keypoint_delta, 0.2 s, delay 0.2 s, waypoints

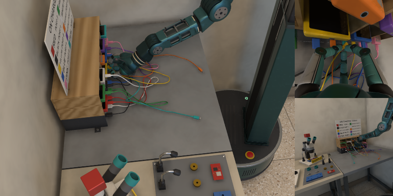R -207 999 967, -67 61 43, 39 -21 90, 10, tips 0 -14 152, 11 6 152, -12 7 153. Base. Camera 1058, -5 78 62, 100 6 0

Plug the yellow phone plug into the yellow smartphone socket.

R495507503501500505498502497i500500500m500500500 B500500500
